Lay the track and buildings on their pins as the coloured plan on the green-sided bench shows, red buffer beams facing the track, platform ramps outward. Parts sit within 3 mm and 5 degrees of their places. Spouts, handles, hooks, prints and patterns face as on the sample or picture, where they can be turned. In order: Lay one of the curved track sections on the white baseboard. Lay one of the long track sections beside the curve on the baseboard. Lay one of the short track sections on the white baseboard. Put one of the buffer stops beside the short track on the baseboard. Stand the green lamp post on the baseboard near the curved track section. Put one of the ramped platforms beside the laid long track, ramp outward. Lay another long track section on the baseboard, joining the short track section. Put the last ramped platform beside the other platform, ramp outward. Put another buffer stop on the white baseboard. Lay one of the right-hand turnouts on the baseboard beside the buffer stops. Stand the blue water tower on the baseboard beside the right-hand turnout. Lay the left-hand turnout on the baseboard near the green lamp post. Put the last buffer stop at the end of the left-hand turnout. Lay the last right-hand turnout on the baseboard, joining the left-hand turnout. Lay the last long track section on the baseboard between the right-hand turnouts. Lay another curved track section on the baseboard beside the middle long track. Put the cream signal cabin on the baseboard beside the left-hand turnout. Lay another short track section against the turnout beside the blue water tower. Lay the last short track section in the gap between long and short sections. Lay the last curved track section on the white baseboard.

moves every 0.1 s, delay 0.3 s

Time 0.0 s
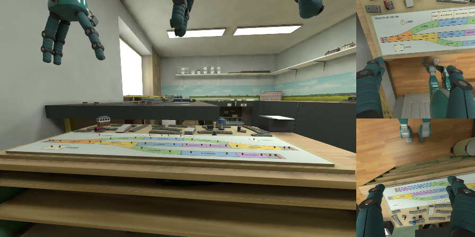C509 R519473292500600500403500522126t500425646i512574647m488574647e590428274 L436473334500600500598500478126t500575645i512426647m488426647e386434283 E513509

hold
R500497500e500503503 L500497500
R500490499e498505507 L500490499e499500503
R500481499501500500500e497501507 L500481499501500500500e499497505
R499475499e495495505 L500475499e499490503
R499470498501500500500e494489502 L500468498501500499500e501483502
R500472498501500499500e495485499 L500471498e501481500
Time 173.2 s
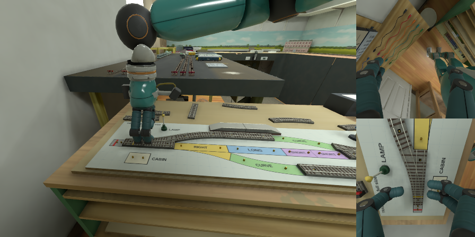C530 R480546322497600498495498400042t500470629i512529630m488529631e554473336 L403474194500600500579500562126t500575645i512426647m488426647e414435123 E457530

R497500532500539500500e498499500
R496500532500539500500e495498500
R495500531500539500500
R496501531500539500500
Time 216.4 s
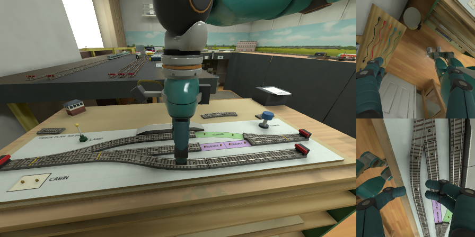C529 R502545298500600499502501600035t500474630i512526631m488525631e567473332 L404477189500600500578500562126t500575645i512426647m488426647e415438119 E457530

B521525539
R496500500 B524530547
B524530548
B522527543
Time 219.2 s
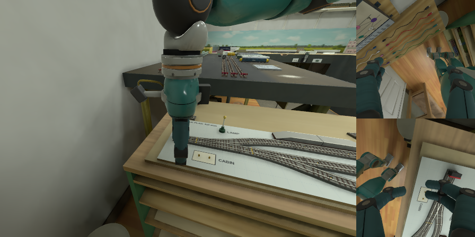C530 R502546301500600499503501600035t500474630i512526631m488525631e568474335 L403479193500600500579500561126t500575645i512426647m488426647e413439122 E457530

R506496534500493500500
R508499544501490500500
R510501549501489500500
R510500551501488500500
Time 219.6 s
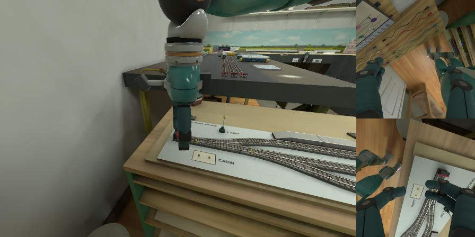C530 R503543308500600499497501600035t500474630i512526631m488525631e571471334 L403479193500600500579500561126t500575645i512426647m488426647e413439122 E457530

R510500553501488500500
R510500553501488500500
R510500552501488500500
R510500552501488500500
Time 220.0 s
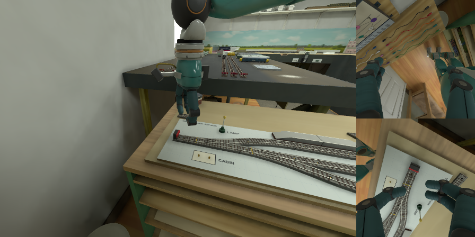C530 R507543329500600500481500598035t500474630i512526631m488525631e579467332 L403478193500600500579500562126t500575645i512426647m488426647e413439122 E457530

R510500552501488500500
R510500552501488500500e494500502
R510500552501488500500
R509500552501488500500
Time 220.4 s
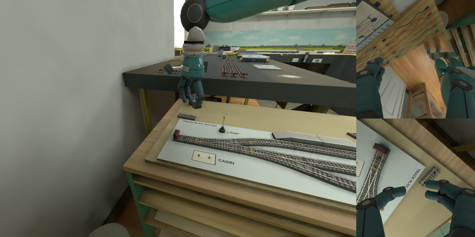C530 R511543352499600500464499593035t500474630i512526631m488525631e582466331 L403478193500600500579500562126t500575645i512426647m488426647e413439122 E457530

R509501550501488500500
R509501548501488500500
R508503541501490500500
R506505531501493500500
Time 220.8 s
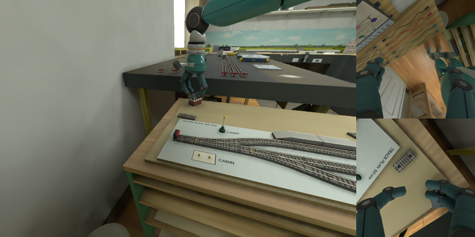C530 R515543374499600501449499586035t500474630i512526631m488525631e578468333 L403478193500600500579500562126t500575645i512426647m488426647e413439122 E457530

R504508519502496500500
R502510509501498500500
R501508503
hold
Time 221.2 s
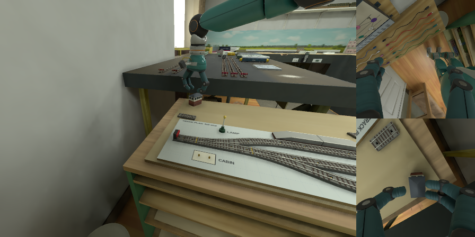C530 R518544389498600501438498579035t500474630i512526631m488525631e569472334 L403478193500600500579500562126t500575645i512426647m488426647e413439122 E457530

hold
hold
Rt500496500i500504500m500504500
Rt500493500i500507500m500507500
R499500499501500499500
